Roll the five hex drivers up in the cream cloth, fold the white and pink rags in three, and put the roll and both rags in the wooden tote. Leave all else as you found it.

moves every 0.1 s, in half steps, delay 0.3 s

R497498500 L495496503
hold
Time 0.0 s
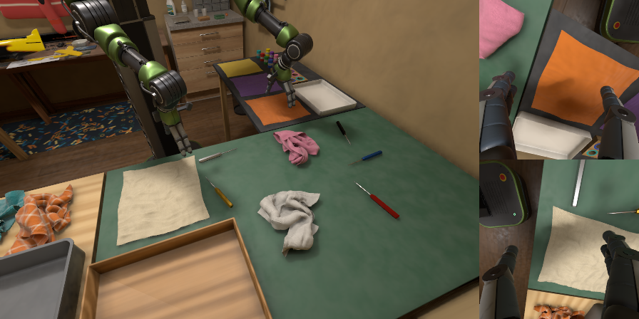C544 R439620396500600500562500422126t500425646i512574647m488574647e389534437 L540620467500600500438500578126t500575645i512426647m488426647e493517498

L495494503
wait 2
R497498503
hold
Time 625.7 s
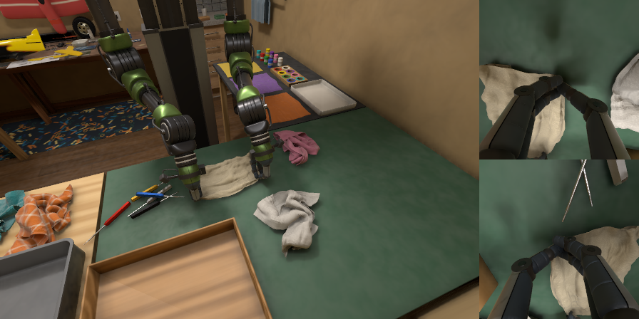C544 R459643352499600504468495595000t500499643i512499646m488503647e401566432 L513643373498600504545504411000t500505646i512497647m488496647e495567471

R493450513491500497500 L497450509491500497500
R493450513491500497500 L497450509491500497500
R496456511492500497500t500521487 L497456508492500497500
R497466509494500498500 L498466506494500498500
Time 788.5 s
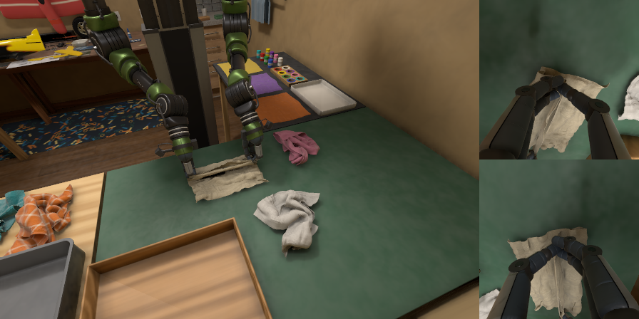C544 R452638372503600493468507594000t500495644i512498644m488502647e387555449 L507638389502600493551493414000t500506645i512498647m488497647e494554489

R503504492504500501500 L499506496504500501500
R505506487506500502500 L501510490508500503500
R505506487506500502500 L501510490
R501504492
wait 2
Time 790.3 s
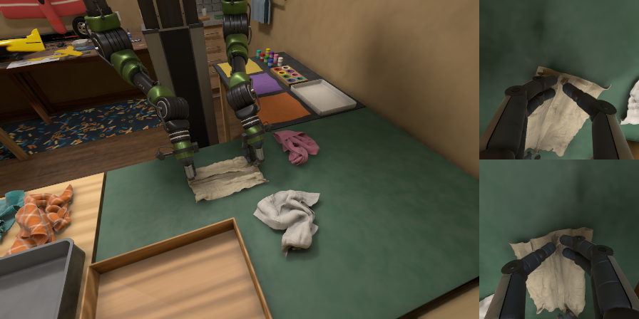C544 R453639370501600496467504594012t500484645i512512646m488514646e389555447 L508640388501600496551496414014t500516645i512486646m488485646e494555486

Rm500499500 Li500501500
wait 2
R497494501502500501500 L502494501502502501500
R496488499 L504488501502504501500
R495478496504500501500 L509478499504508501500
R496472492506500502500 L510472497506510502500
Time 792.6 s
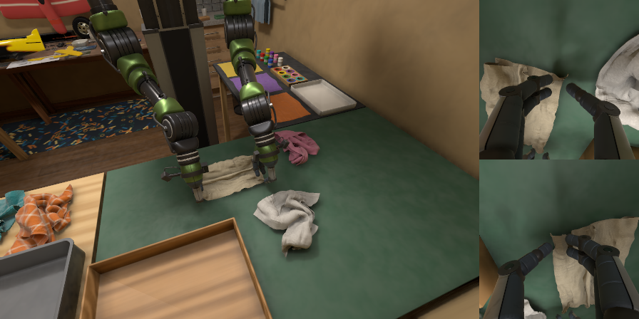C544 R462639351498600507468493595020t500481645i512518646m488518647e406551427 L515639368497600507545507411021t500520646i512482647m488481647e497552461

L499498502
hold
R501498503
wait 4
R495496507t500498500i500502500m500502500 L497496508t500502500i500498500m500498500
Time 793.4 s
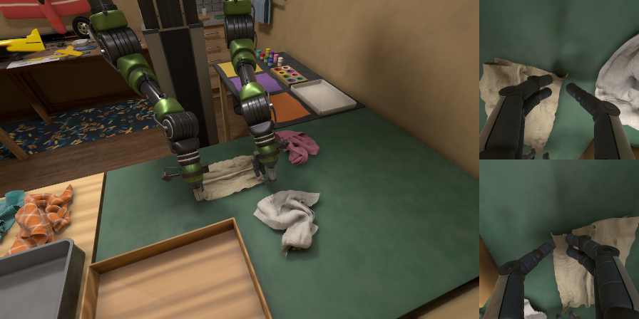C544 R462639351498600507468493595020t500481645i512518646m488518647e406551426 L515639368497600507545507411021t500520646i512482647m488481647e497552461

R491492514498500499500 L495492515498498499500
R487488525496500499500 L490488528496496499500
R484484533494500498500 L487486538494496498500
R480486540 L485486543494496498500
R479490541494500498500 L483490547496496499500
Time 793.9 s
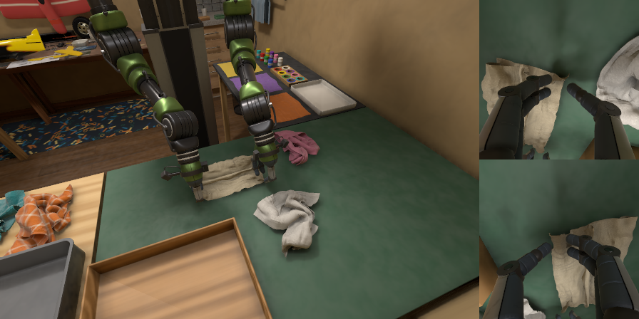C544 R461639352498600506468493595023t500479645i512519646m488520647e406551427 L515639369497600506545507411024t500521646i512481647m488480647e497552462

R480498546 L481498548496498499500
R480504546 L481504548
R481510542498500499500 L484510541498500499500
R484514533 L488514534498500499500
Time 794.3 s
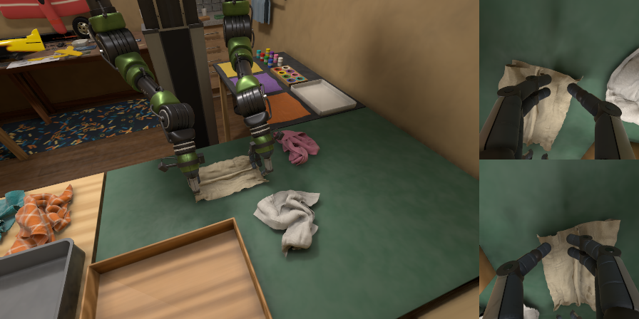C544 R458637358499600503468496595024t500479645i512520646m488520647e400553434 L512637376498600503548504412025t500521646i512480647m488480647e495554471

R490518522 L492518523
R496520511 L496520511
R498522506 L496524505
R499522502 L499524502
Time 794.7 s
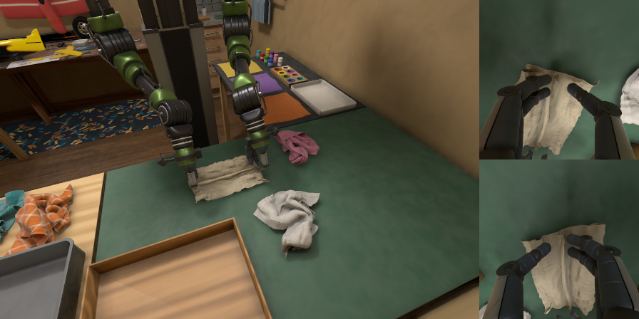C544 R455639364499600502468498595024t500479645i512520646m488520647e396554440 L510639383499600502548502412025t500521646i512480647m488480647e494554478

R499520502 L499520502
R499516502 L499514502
R499510502
hold
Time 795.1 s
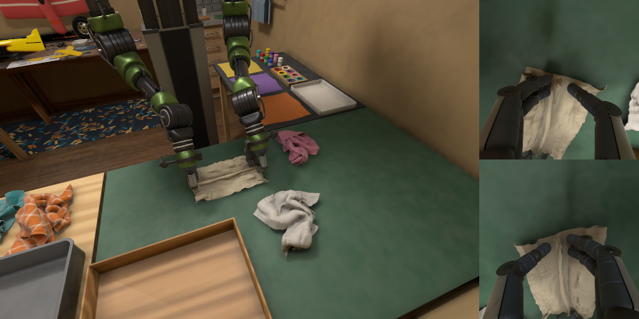C544 R455642365499600502468498595024t500479645i512520646m488520647e396554440 L510643383499600502548502412025t500521646i512480647m488480647e494554478

hold
hold
L500500500
hold
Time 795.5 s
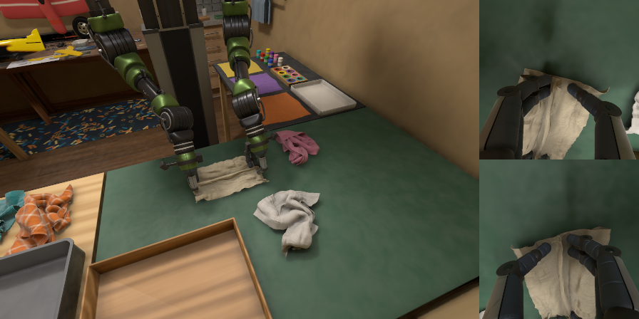C544 R455644365499600502468498595024t500479645i512520646m488520647e396554440 L510644384499600502548502412025t500521646i512480647m488480647e494554477

Rt500505500i500495500m500495500 Lt500495500i500505500m500506500
hold
Rm500495500 Lt500495500i500505500m500506500
Rt500505500i500495500m500495500 Lt500495500i500506500m500506500
Rt500505500i500495500m500495500 Lt500495500i500505500m500506500
Rm500495500 Lt500495500i500506500m500506500
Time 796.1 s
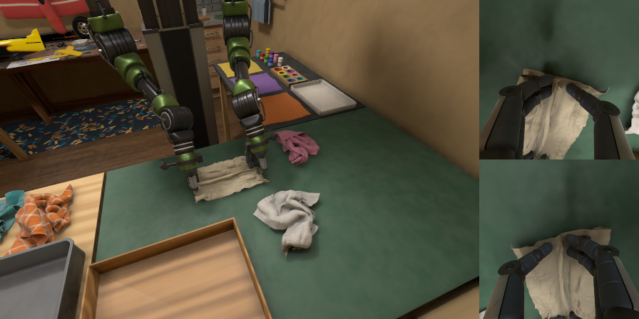C544 R455644365499600502468498595018t500482645i512517646m488517647e396554439 L510644383499600502548502412018t500518646i512483647m488483647e494554477

Rt500505500i500495500m500495500 Lt500494500i500506500m500506500
Rt500505500i500495500m500495500 Lt500494500i500506500m500507500
Rt500505500i500495500m500495500 Lt500494500i500506500m500507500
Rt500505500i500495500m500494500 Lt500494499i500506499m500507499
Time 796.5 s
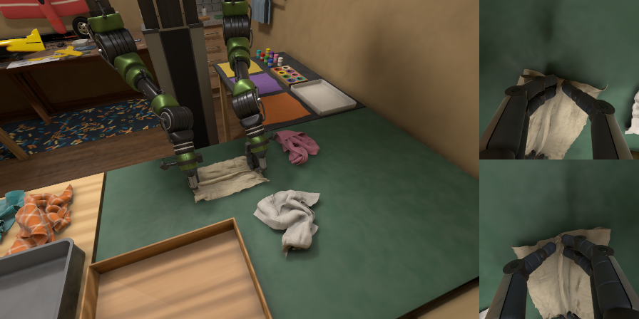C544 R455644365499600502468498595007t500487645i512512647m488512647e396554439 L510644383499600502548502412007t500513646i512489647m488490647e494554477

Rt500505500i500495500m500494500 Lt500494500i500506500
Rt500505500i500495500m500494500 Lt500496498i500503499m500505498
Rt500502499i500498499m500498499 Lt500492496i500506497m500508496
Rt500506497i500495497m500494497 Lt500488495i500509496m500511496
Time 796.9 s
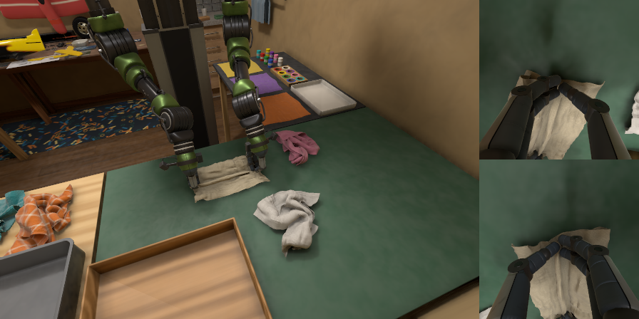C544 R455644365499600502468498595000t500493646i512507647m488506647e396554439 L510644383499600502548502412000t500508646i512495647m488495648e494554477

Rt500510495i500492496m500491496
Rt500511495i500491496 Lt500489495m500510496
hold
Ri500492497
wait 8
Rt500513494i500490496m500489495 Lt500486493i500510495m500512494
Rt500521489i500484492m500483491 Lt500478489i500516492m500518491
Rt500528483i500478488m500477487 Lt500471482i500522487m500524486
Rt500528482i500478488
Lt500472482m500524486
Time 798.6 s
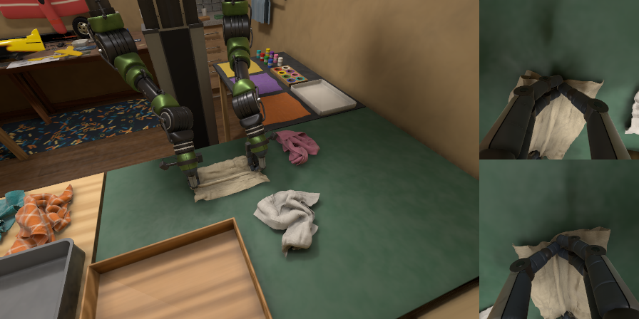C544 R455644365499600502468498595000t500494646i512504647m488504647e396554439 L510644383499600502548502412000t500507646i512497647m488496648e494554477

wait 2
R499494502 L499494502
R499490504498500499500 L499490504
R499482504 L498482506498500499500
R497478508496500499500 L498476506496500499500
R496470511 L496470511
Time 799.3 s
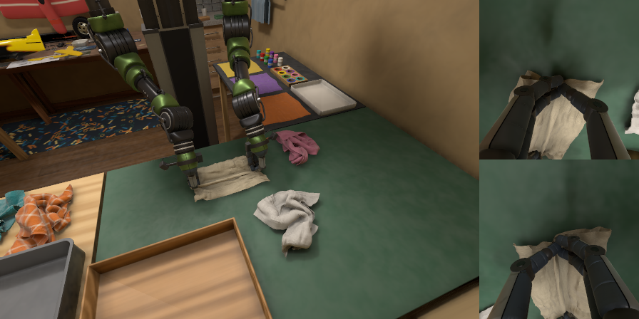C544 R455644365499600502468498595000t500495645i512503647m488504647e396554440 L510644383499600502548502412000t500506646i512498647m488497648e494554477

R494464517496500499500 L494464517496500499500
R491456525494500498500 L491456526494500498500
R489452532494500498500 L487452531
R487452538494500498500 L487454538494498498500
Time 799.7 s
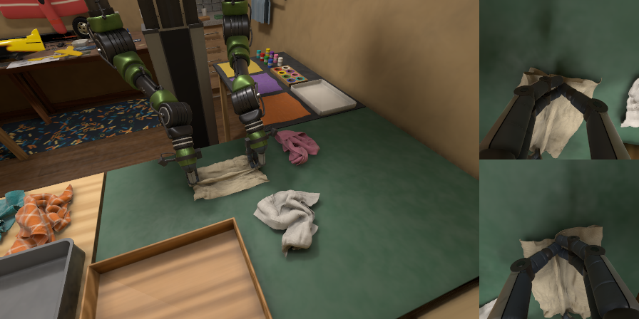C544 R455640366500600501468499595000t500495645i512503647m488504647e394554442 L509640384499600500548501412000t500506646i512498647m488497647e494555480

R486456540 L487458538
R484466541496500499500 L486466540496500499500
R486472540 L487474538496500499500
R487480536498500499500 L488482534
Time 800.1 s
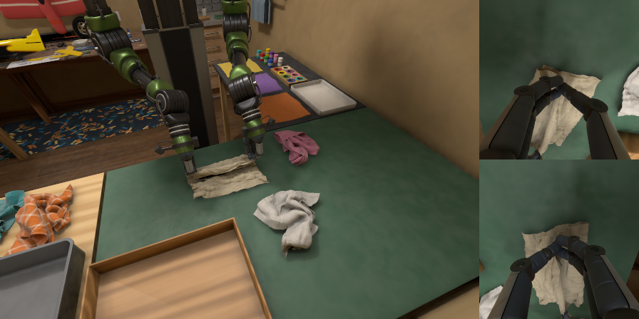C544 R453633371501600498468503595000t500495645i512503647m488504647e389555448 L508633389501600497548497412000t500506646i512498647m488497647e494554488

R490484528498500499500 L491488526
L494492517
hold
R499498504
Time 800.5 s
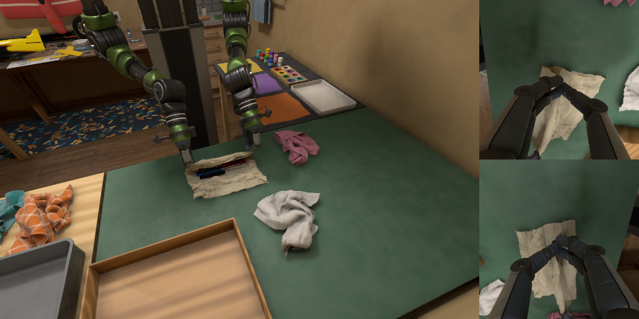C544 R451628377502600496468504595000t500495645i512503647m488504647e383554453 L506629395501600495548495412000t500506646i512498647m488497647e493554496

hold
hold
hold
R499494502 L499494502
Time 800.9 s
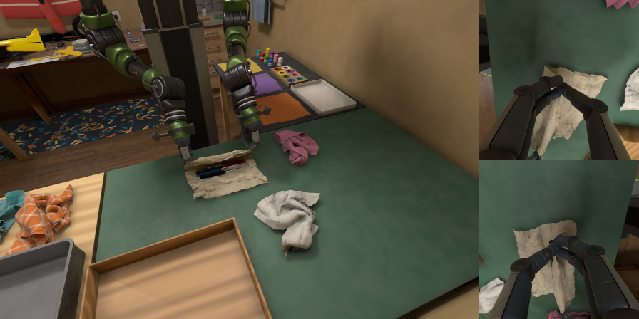C544 R450627378502600495468505595000t500495645i512503647m488504647e381554454 L505628396501600495548495412000t500506646i512498647m488497647e493553498

R499490504 L499490502
R499482504 L499482504
R499478504 L499478504
R499474504 L499474504
R499472504 L499472504
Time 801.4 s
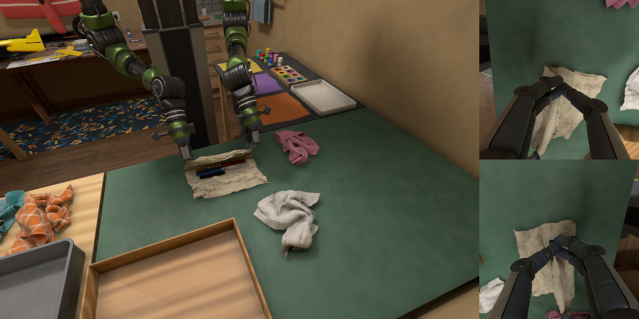C544 R450627379502600496468505595000t500495645i512503647m488504647e381554454 L505628396501600496548496412000t500506646i512498647m488497647e493553498

R499472504 L499472504
R499472504 L499472504
R499476504 L499478504
R499480502 L499482504
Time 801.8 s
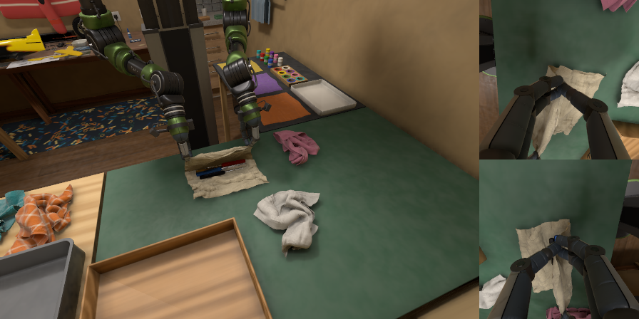C544 R450623379502600496468505595000t500495645i512503647m488504647e380554455 L505624397501600496548495412000t500506646i512498647m488497647e493553499

hold
hold
L499496502
R499498502
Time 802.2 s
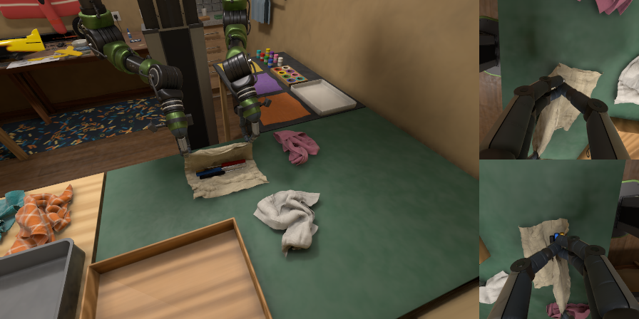C544 R450619379502600496468505595000t500495645i512503647m488504647e380554456 L505620397501600495548495412000t500506646i512498647m488497647e493553500

hold
hold
R501496498 L501496498498500499500
R503494492498500499500 L503494492
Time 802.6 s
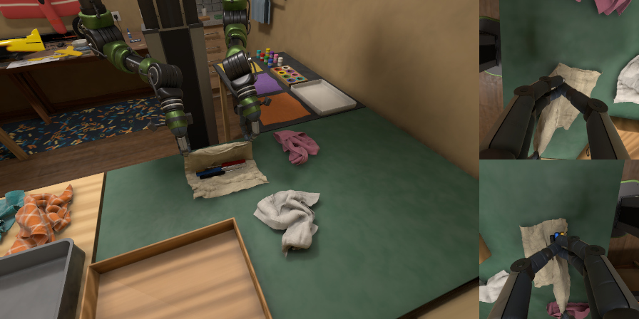C544 R450618379502600496468505595000t500495645i512503647m488504647e380554456 L505619397501600496548495412000t500506646i512498647m488497647e493553501

R505488487496500499500 L505490485496500499500
R505486480494500498500 L507486481494500498500
R506486477494500498500 L508486477494500498500
R509490475494500498500 L508488477494500498500
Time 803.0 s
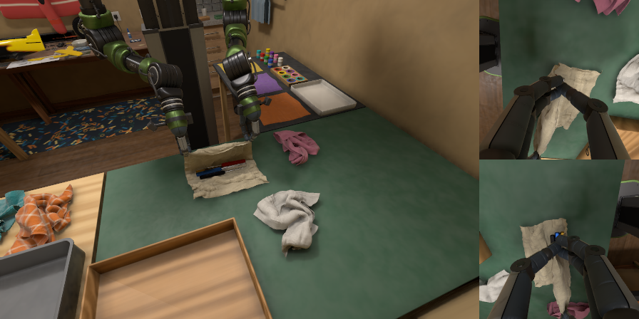C544 R450618379502600495468505595000t500495645i512503647m488504647e380554455 L505619397501600495548495412000t500506646i512498647m488497647e493553500

R509494475494500498500 L509494475494500498500
R509498475 L509498474
R509498474496500499500 L507500473496500499500
R509500474496500499500 L507500475496500499500
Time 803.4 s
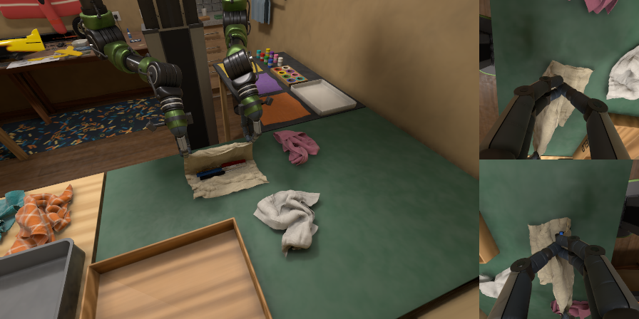C544 R452616375503600493468508594000t500495645i512503647m488504647e381554454 L506617393502600492548492413000t500506646i512498647m488497647e493553498

R503502484 L505502485
R501506498 L501504496
R495506515502500501500 L495506515502500501500
R489510530506500502500 L489510532506500502500
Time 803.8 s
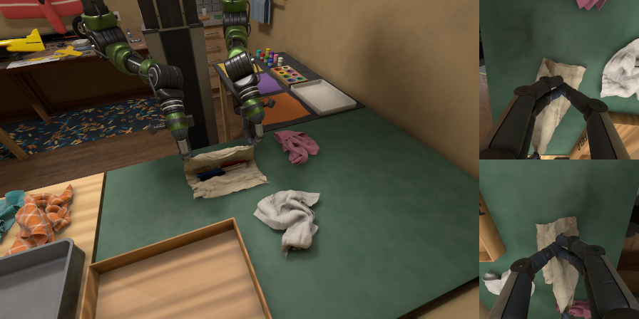C544 R453616370504599490468510594000t500495645i512503647m488504647e384554452 L508617388503599490548490413000t500506646i512498647m488497647e493554495

R485512542508500503500 L485512543508500503500
R483514549509500503500 L483514547509500503500
R481516553511500504500 L481516553511500504500
R481516553511500504500 L481516553511500504500
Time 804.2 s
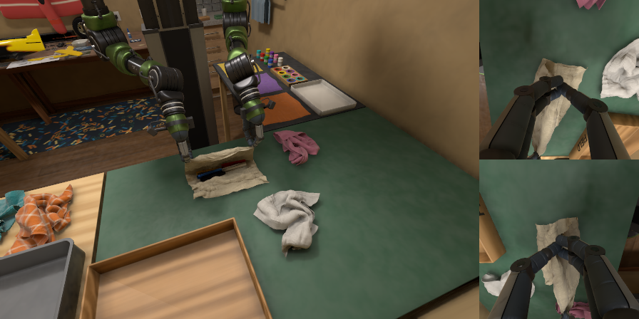C544 R453617371503600491468510594000t500495645i512503647m488504647e384554453 L508618389503600491548491413000t500506646i512498647m488497647e493554495

R483516549509500503500 L483514547509500503500
R486512540508500503500 L488510540508500503500
R491506525 L491506525
hold
